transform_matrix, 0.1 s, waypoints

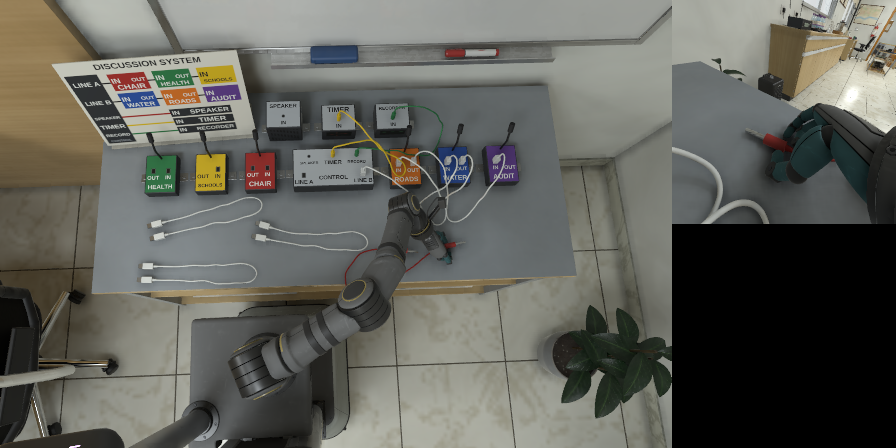R 341 -485 -1, 12 -56 -82, -98 -20 0, 13, tips 14 21 90, 14 57 91, 5 37 62. Base. Camera 117 -149 1280, 23 -3 -97, -4 -100 2
matrix: 0.165 -0.979 0.117 0.341 -0.802 -0.203 -0.563 -0.485 0.575 -0.001 -0.818 -0.001; gripper: 0.013; thumb: 0.014 0.021 0.090; index: 0.014 0.057 0.091; middle: 0.005 0.037 0.062
base: 0.000 0.000 0.000

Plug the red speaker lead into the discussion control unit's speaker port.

matrix: 0.166 -0.979 0.117 0.342 -0.802 -0.203 -0.562 -0.485 0.574 0.000 -0.819 -0.003; gripper: 0.006; thumb: 0.014 0.025 0.090; index: 0.014 0.051 0.092
